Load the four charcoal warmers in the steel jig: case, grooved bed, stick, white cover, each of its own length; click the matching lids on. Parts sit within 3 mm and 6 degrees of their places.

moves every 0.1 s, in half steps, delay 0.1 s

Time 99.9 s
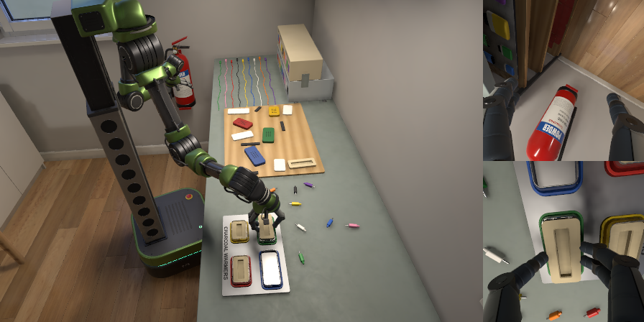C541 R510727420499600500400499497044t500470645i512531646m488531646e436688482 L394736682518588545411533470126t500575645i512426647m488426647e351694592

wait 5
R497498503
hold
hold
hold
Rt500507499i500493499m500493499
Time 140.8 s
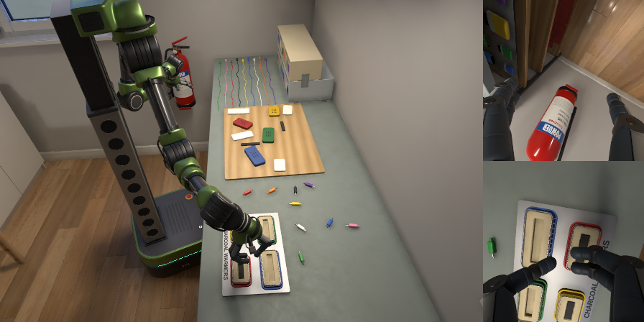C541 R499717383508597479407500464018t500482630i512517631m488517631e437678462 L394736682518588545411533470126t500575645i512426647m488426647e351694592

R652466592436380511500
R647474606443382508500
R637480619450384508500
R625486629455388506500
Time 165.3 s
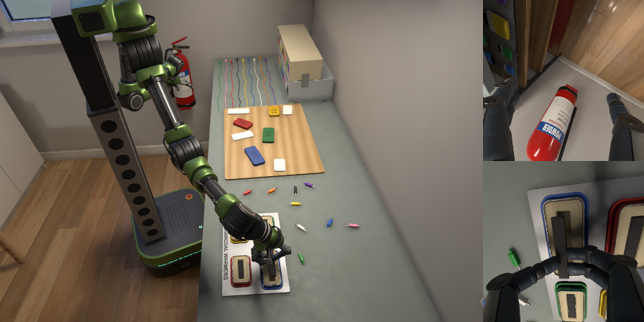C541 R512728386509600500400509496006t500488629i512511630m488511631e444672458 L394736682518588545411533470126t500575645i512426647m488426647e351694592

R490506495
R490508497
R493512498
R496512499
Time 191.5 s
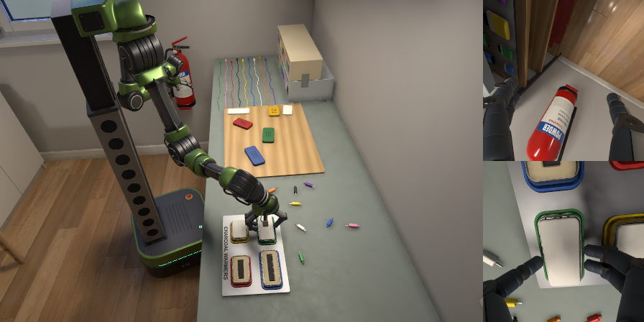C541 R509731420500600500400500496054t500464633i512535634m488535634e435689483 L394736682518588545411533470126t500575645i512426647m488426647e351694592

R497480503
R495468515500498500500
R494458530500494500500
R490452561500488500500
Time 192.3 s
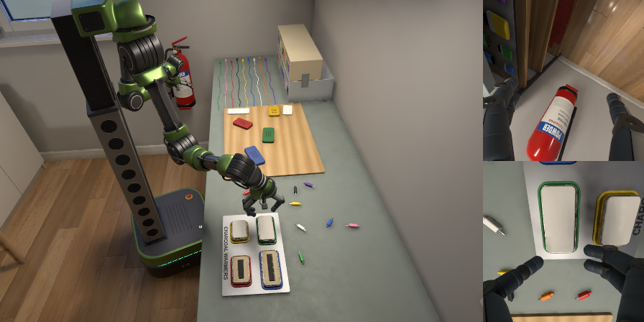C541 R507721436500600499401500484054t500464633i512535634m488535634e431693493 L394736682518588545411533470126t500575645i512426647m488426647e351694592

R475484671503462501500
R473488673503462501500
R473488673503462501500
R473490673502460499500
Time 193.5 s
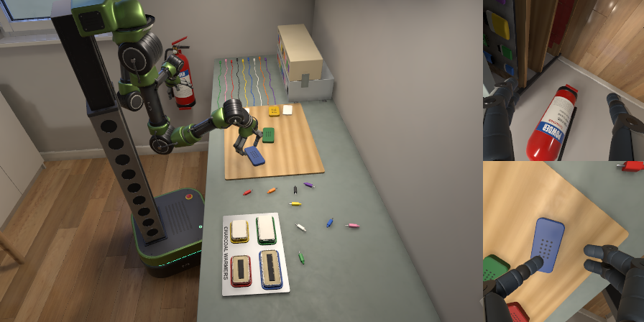C541 R497716516500600499428499430054t500464633i512535634m488535634e408698513 L394736682518588545411533470126t500575645i512426647m488426647e351694592

R476504675504462501500
R476506675503462501500
R476506675503462501500
R476508675502460499500
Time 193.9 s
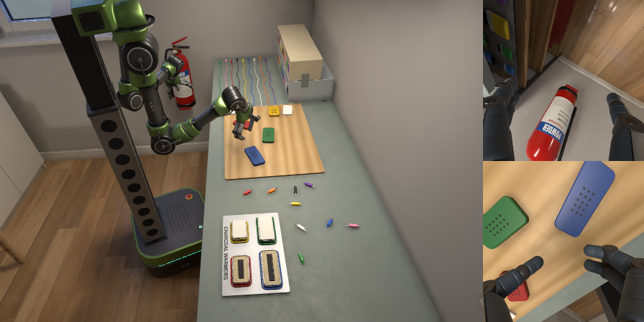C541 R493717547500600499447499415054t500464633i512535634m488535634e409698513 L394736682518588545411533470126t500575645i512426647m488426647e351694592

R476508675504460499500
R474510675504462501500
R474512675503462501500
R476516675503462501500
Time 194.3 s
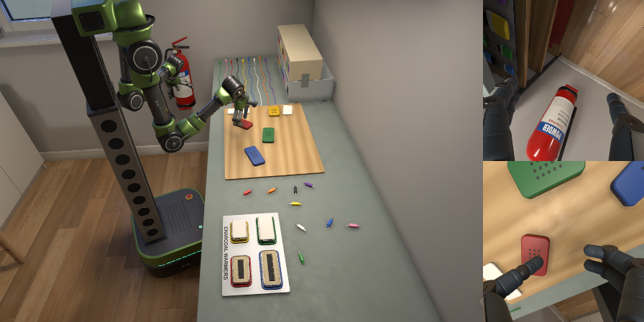C541 R489718571500600499464499407054t500464633i512535634m488535634e415698516 L394736682518588545411533470126t500575645i512426647m488426647e351694592

R475520673503462501500
R478524661502464499500
R479524646502468499500
R483518619502474499500
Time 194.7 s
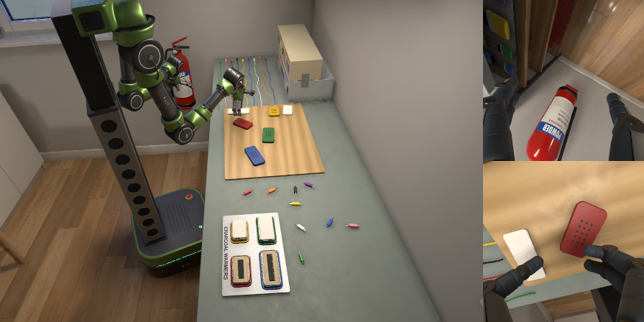C541 R486721598500600499485499401054t500464633i512535634m488535634e424696527 L394736682518588545411533470126t500575645i512426647m488426647e351694592

R487510592503480501500
R493504558
R496502529502492499500
R497500510502496499500
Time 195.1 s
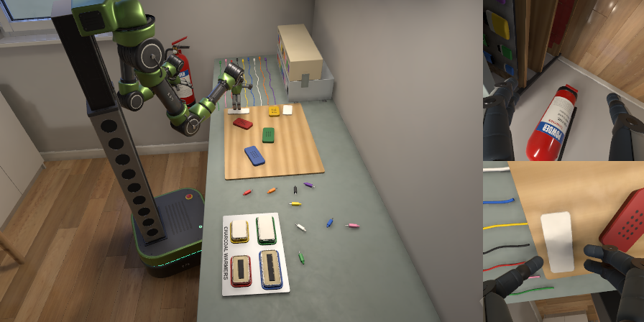C541 R484724615500600499497499400054t500464633i512535634m488535634e429693536 L394736682518588544411533470126t500575645i512426647m488426647e351694592

hold
R499498498
hold
R501510497
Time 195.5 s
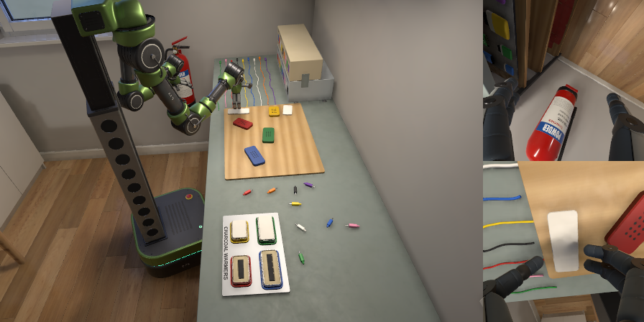C541 R483724616500600500499500400054t500464633i512535634m488535634e429693536 L394736682518588545411533470126t500575645i512426647m488426647e351694592

R502530495
R502544493
R500548494
R499542496
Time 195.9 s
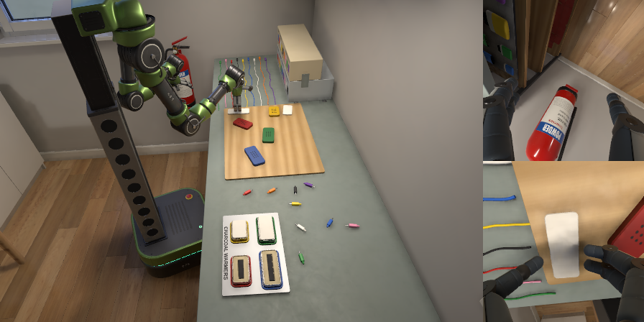C541 R484730615500600500499500400054t500464633i512535634m488535634e428693535 L394736682518588544411533470126t500575645i512426647m488426647e351694592

R499530498
R499518498
R499508498
hold
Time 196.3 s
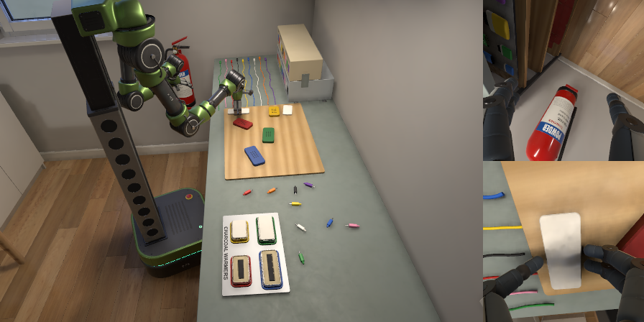C541 R484734615500600500499500400054t500464633i512535634m488535634e428694534 L394736682518588544411533470126t500575645i512426647m488426647e351694592

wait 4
R499500496
hold
hold
Rt500509496i500491496m500491496
Rt500512496i500488496m500488496
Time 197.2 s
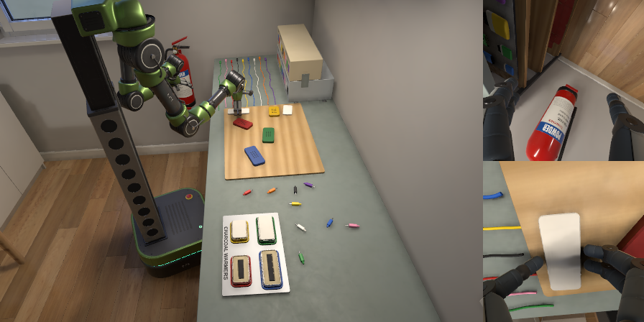C541 R484734615500600500499500400054t500464633i512535634m488535634e427694534 L394736682518588544411533470126t500575645i512426647m488426647e351694592

Rt500511497i500489497m500489497
Rt500499500i500501500m500501500
Rt500498500
Rt500506497i500495498m500495498
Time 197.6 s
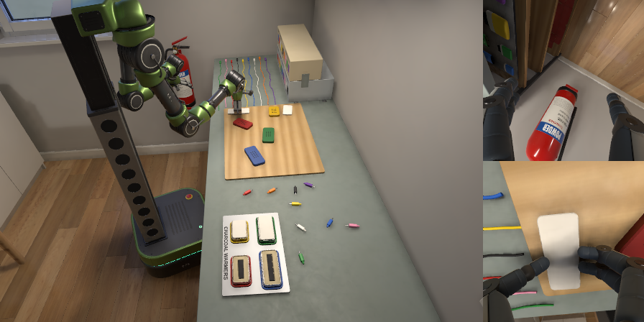C541 R484734615500600500499500400037t500473630i512527632m488527631e428694534 L394736682518588545411533470126t500575645i512426647m488426647e351694592

Rm500493498
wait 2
R499498498t500506498i500494498
R499496498t500507498m500493498
R499492498t500508497i500493497
R499486498
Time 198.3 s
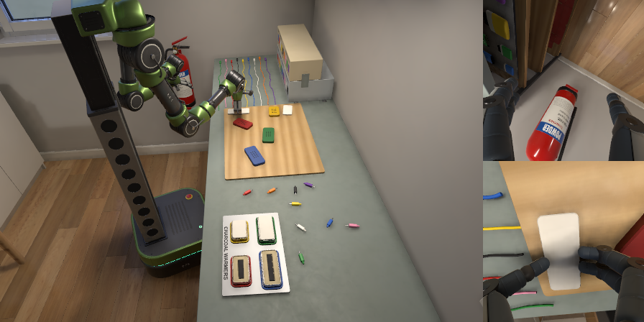C541 R484734615500600500499500400037t500473629i512527631m488527631e428694534 L394736682518588544411533470126t500575645i512426647m488426647e351694592

R497478499
R498468494t500510496i500492497m500492497
R501456485500502500500
R505448460500508500500
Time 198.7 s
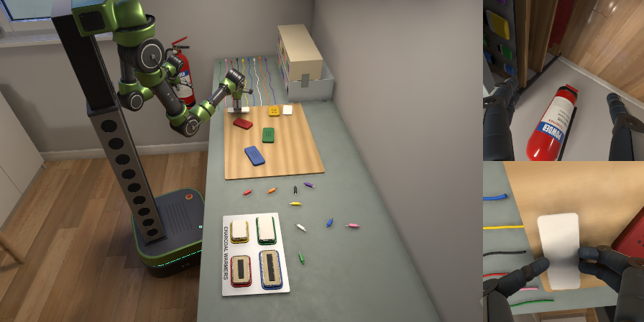C541 R484731615500600500499500400037t500473629i512527631m488527631e428694534 L394736682518588544411533470126t500575645i512426647m488426647e351694592

R509444424500514500500t500512495i500491497m500491497
R512450387500520500500
R516462356500526500500t500513494i500490496m500490496
R519474336500530500500
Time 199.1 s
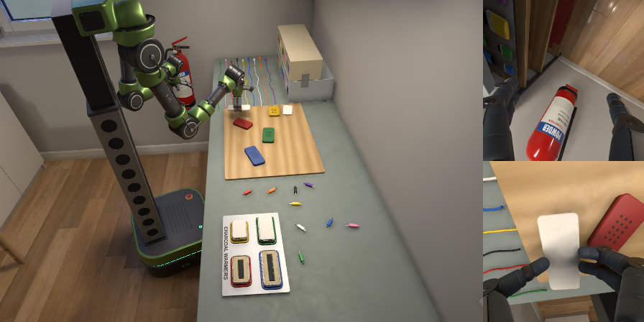C541 R486722603500600500491500400037t500473629i512527631m488527631e425696527 L394736682518588544411533470126t500575645i512426647m488426647e351694592

R521484324500534500500
R520488320500534500500t500514493i500488495m500488495
R522490320498534501500
R520490320498534501500t500515492
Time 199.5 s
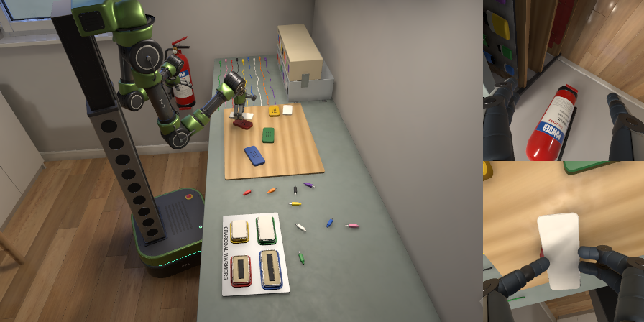C541 R489719575500600501473501404037t500473629i512527631m488527631e415698516 L394736682518588544411533470126t500575645i512426647m488426647e351694592

R522492320498534501500
R522492320497534499500t500516492i500487495m500487495
R521494318497534499500
R521494318497534499500t500517491i500486494m500486494
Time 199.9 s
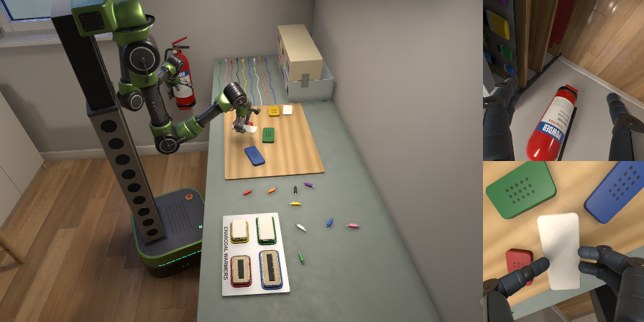C541 R493717547500600501455501411037t500473629i512527631m488527631e409698513 L394736682518588544411533470126t500575645i512426647m488426647e351694592

R519496319498534501500
R522496320498534501500t500518490i500485494m500485493
R522496320497534499500
R521498318497534499500t500519489i500484493m500484493
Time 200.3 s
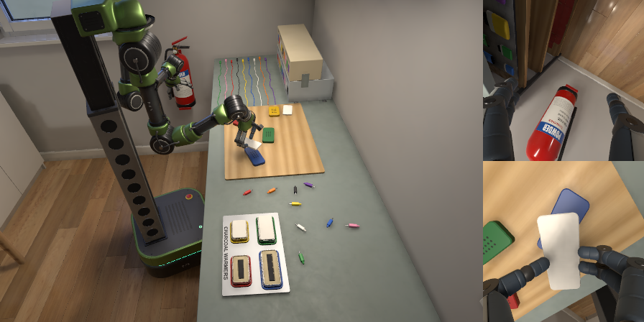C541 R496717521500600501441501419037t500473629i512527631m488527631e408698513 L394736682518588545411533470126t500575645i512426647m488426647e351694592

R521500318497536499500
R521500318498536501500t500520489m500483493
R523502317498534501500
R523502317498534501500t500521488i500483493m500482492
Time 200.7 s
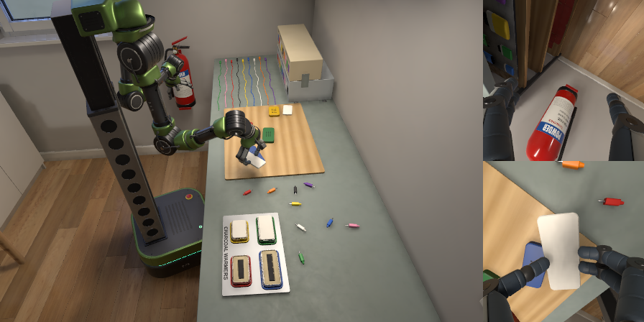C541 R500717489501600501425501434037t500473629i512527631m488527631e418697509 L394736682518588545411533470126t500575645i512426647m488426647e351694592

R523504317498534501500
R521504318497534499500t500522487i500482492
R521504318497534499500
R521504318497534499500t500523486i500481492m500481491
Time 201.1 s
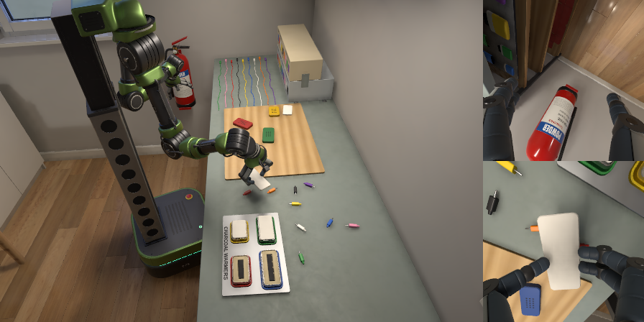C541 R504717464500600502415501447037t500473629i512527631m488527631e425696501 L394736682518588545411533470126t500575645i512426647m488426647e351694592

R521506318497534499500
R521508318498534501500
R521508318498536501500
R522512320497536499500
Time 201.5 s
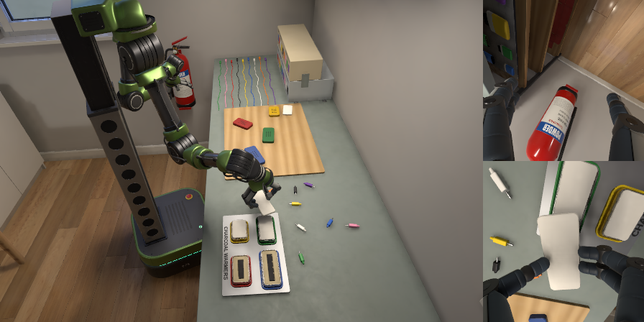C541 R508719432500600501406501466037t500473629i512527631m488527631e436689483 L394736682518588545411533470126t500575645i512426647m488426647e351694592

R520520320497534499500
R519528329497532499500
R517530343497530499500
R516526367497526499500
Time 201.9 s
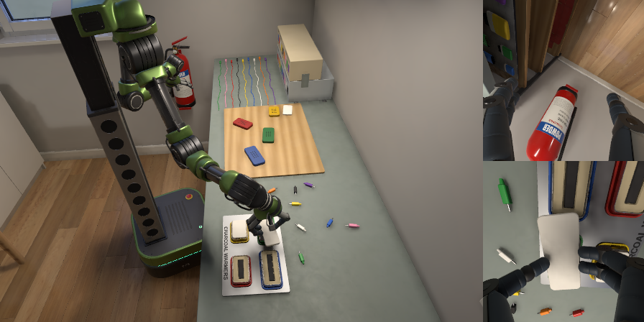C541 R511722407501600501402501482037t500473629i512527631m488527631e442681470 L394736682518588545411533470126t500575645i512426647m488426647e351694592

R512518393497520499500
R508510427497514499500
R504502458
hold
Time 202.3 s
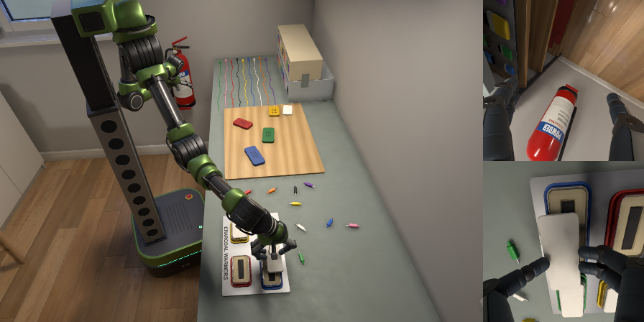C541 R514726388501600501400501494037t500473629i512527631m488527631e447670458 L394736682518588545411533470126t500575645i512426647m488426647e351694592

hold
hold
hold
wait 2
R499498503
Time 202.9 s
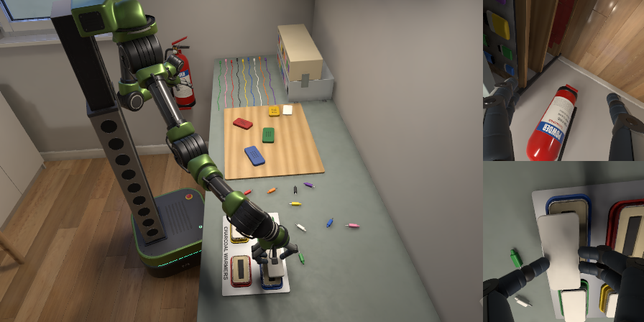C541 R514726385501600500400501496037t500473629i512527631m488527631e447668456 L394736682518588545411533470126t500575645i512426647m488426647e351694592

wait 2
R490500495
R482504485501500502500
R476508481503500501500
R479510482503498501500
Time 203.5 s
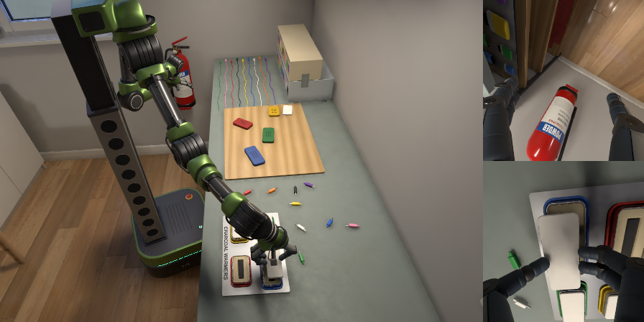C541 R513727384501600501400501496037t500473629i512527631m488527631e447668456 L394736682518588545411533470126t500575645i512426647m488426647e351694592

R486514490
R492514496
R496514499
R496512501
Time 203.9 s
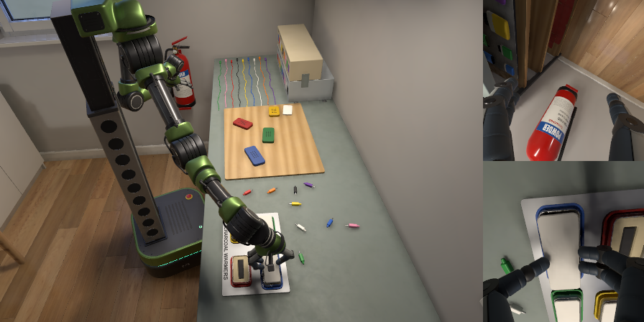C541 R511729382500600502400500495037t500473629i512527631m488527631e447666453 L394736682518588545411533470126t500575645i512426647m488426647e351694592

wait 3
Rt500518491i500485495m500485494
Rt500506497i500495498m500495498
Rt500499500i500501500m500501500
Rt500498500i500502500m500502500
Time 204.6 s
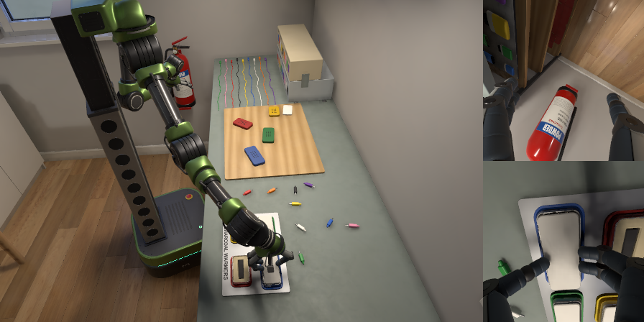C541 R511731382500600502400500495037t500473629i512527631m488527631e447666453 L394736682518588545411533470126t500575645i512426647m488426647e351694592

Rt500496500i500504500m500504500
R498500501t500494502i500506501m500506501
Rt500491506i500507504m500507504
Rt500494505
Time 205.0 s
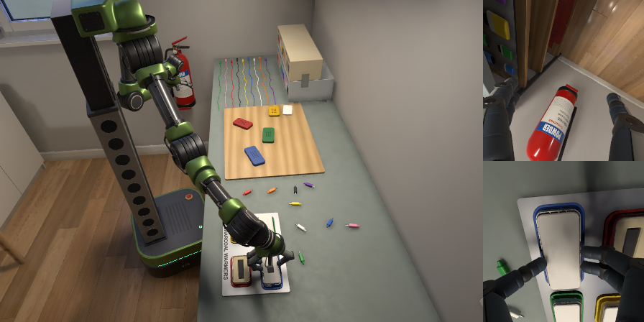C541 R511731382500600502400500495046t500468630i512531632m488531632e447666453 L394736682518588545411533470126t500575645i512426647m488426647e351694592

Rt500497502
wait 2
R499496503
R499492503
R499488503
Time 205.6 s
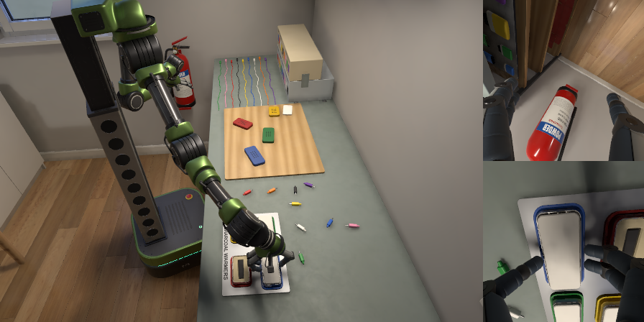C541 R511731382500600502400500495055t500464633i512536635m488536635e447666453 L394736682518588545411533470126t500575645i512426647m488426647e351694592

R499480503
R506466504496494501500
R520450508488484502500
R547434517475462507500
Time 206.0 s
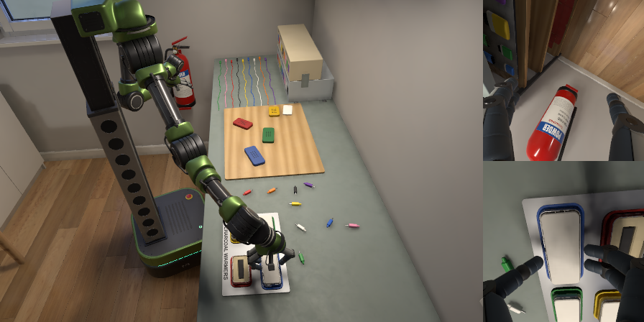C541 R511728383500600501400500493055t500464633i512536635m488536635e447666454 L394736682518588545411533470126t500575645i512426647m488426647e351694592

R577426530461438510500
R607432548452412513500
R630444570444394516500
R638458593447382517500
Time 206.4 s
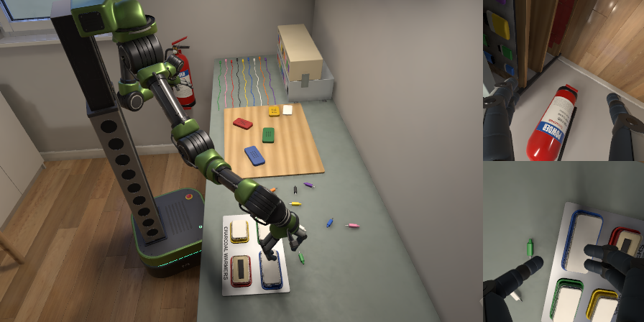C541 R527716388499597475412487454055t500464633i512536635m488536635e456666459 L394736682518588545411533470126t500575645i512426647m488426647e351694592

R637470608450380516500
R629478621457380516500
R620486631463384516500
R609492641469386515500
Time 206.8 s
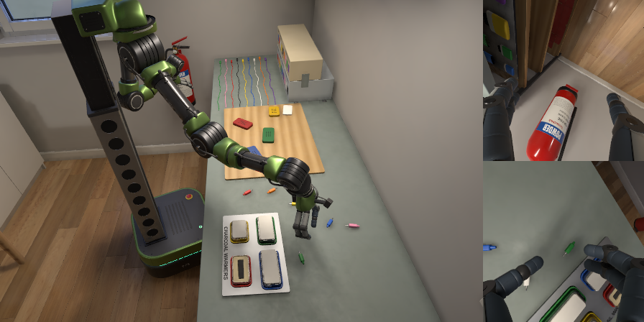C541 R546712403512589456453466419055t500464633i512536635m488536635e463665467 L394736682518588545411533470126t500575645i512426647m488426647e351694592

R598494647474390516500
R589498653478392515500
R581498658479396514500
R571500661483398512500
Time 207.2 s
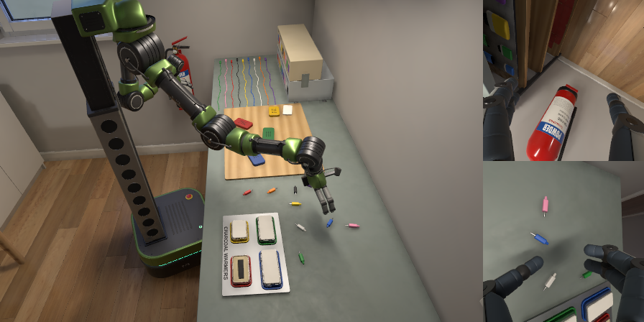C541 R563712427533584456510451414055t500464633i512536635m488536635e471665477 L394736682518588545411533470126t500575645i512426647m488426647e351694592

R564500666485400512500
R556500667487402511500
R549500670488404509500
R543498672489404506500
